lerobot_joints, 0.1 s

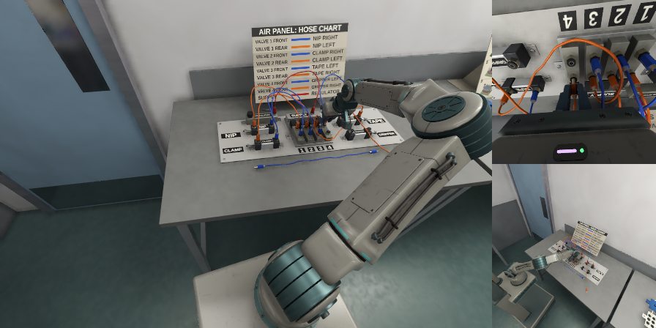R joints 76 54 55 87 -48 37 -1, 586 -407 83, 46 -9 -88, 16 99 -1, 13. Torso joints 500. Base. Camera -5 128 657, 61 -19 -77, -30 -96 0
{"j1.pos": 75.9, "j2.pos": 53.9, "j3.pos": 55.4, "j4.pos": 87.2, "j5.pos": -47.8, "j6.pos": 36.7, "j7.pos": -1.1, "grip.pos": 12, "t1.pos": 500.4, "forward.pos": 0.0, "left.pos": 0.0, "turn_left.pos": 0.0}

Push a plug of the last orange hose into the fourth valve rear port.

{"j1.pos": 74.9, "j2.pos": 55.5, "j3.pos": 54.0, "j4.pos": 86.8, "j5.pos": -48.3, "j6.pos": 36.1, "j7.pos": -1.1, "grip.pos": 0, "t1.pos": 499.4, "forward.pos": 0.0, "left.pos": 0.0, "turn_left.pos": 0.0}
